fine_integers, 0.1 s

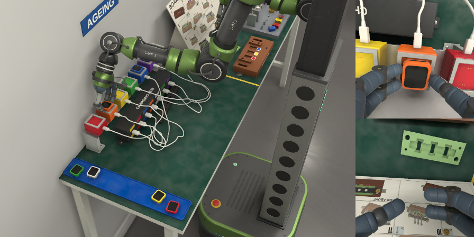R 337 -290 157, 8 1 -100, -15 99 0, 22, tips 0 -20 130, 12 19 131, -12 19 131. L 528 376 146, 7 1 -100, -2 100 1, 34, tips 0 27 146, 12 -24 147, -12 -25 147. Base. Camera -214 1330 1292, 30 -63 -72, -90 -43 0
33672,-29043,15665,-2333,30526,131,2201,0,-2007,12951,1152,1892,13085,-1151,1917,13082,52843,37580,14576,-238,30685,91,3437,0,2701,14569,1152,-2410,14650,-1151,-2482,14658,0,0,0

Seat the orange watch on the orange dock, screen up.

33719,-29009,15668,-2333,30525,118,2158,0,-2028,12960,1151,1902,13078,-1152,1959,13098,52835,37553,14413,-229,30693,107,4080,0,3049,14567,1151,-2910,14699,-1152,-2932,14656,22,-6,-4
